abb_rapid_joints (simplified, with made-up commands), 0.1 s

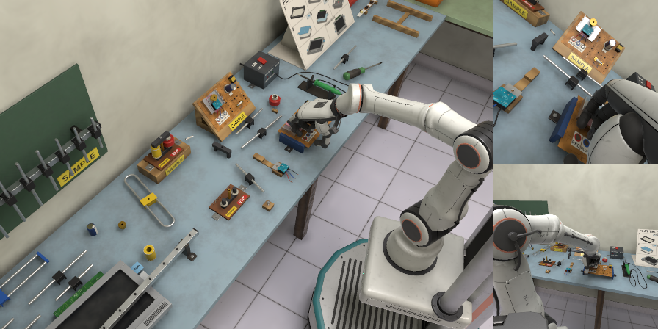R joints 41 -11 128 17 35 -49, 462 -257 42, 0 0 -100, 94 -34 0, 29, tips 23 31 156, 23 101 158, 9 62 106, -14 57 94, -30 55 84. Torso joints 270. Base. Camera 352 851 1257, 18 -60 -78, -96 -29 1
MoveAbsJ [40.9,-10.7,127.9,17.2,35.1,-49.2], v10, fine, tool0;
g_MoveTo 29.1;
Set_thumb [22.7,31.0,156.0];
Set_index [23.2,101.2,157.6];
Set_middle [8.8,61.6,105.9];
Set_ring [-13.8,57.2,94.3];
Set_little [-30.4,55.5,84.1];
Set_torso [269.7];
Set_base [0.0,0.0,0.0];

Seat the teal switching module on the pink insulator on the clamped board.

MoveAbsJ [40.9,-10.9,127.4,16.2,35.9,-48.6], v40, fine, tool0;
g_MoveTo 30.0;
Set_thumb [22.7,31.0,156.1];
Set_index [22.3,103.1,158.5];
Set_middle [8.8,61.6,106.0];
Set_ring [-13.8,57.2,94.4];
Set_little [-30.1,55.5,84.1];
Set_base [0.1,0.0,0.0];
